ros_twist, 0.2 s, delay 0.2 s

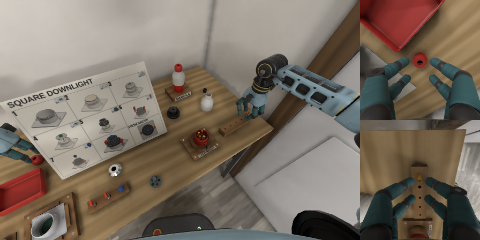R 507 -332 830, -1 1 -100, -91 -42 1, 18, tips 19 -17 131, 19 17 131, -19 16 131, -19 -17 131. L 406 516 825, 0 0 -100, 33 94 0, 35, tips 18 26 131, 19 -26 131, -19 -26 131, -19 26 131. Base. Head -6 53. Camera 127 -7 1323, 60 -6 -80, -10 -99 0

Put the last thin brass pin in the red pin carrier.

right_twist: {linear: {x: 0.000, y: 0.000, z: 0.000}, angular: {x: 0.00, y: 0.00, z: 0.00}}
right_gripper: {position: 0.018}
right_thumb: {thumb_x: 0.000, thumb_y: 0.000, thumb_z: 0.000}
right_index: {index_x: 0.000, index_y: 0.000, index_z: 0.000}
right_middle: {middle_x: 0.000, middle_y: 0.000, middle_z: 0.000}
right_ring: {ring_x: 0.000, ring_y: 0.000, ring_z: 0.000}
left_twist: {linear: {x: 0.000, y: 0.000, z: 0.000}, angular: {x: 0.00, y: 0.00, z: 0.00}}
left_gripper: {position: 0.035}
left_thumb: {thumb_x: 0.000, thumb_y: 0.000, thumb_z: 0.000}
left_index: {index_x: 0.000, index_y: 0.000, index_z: 0.000}
left_middle: {middle_x: 0.000, middle_y: 0.000, middle_z: 0.000}
left_ring: {ring_x: 0.000, ring_y: 0.000, ring_z: 0.000}
cmd_vel: {linear: {x: 0.000, y: 0.000}, angular: {z: 0.00}}
head: {pan: 0.00, tilt: 0.00}
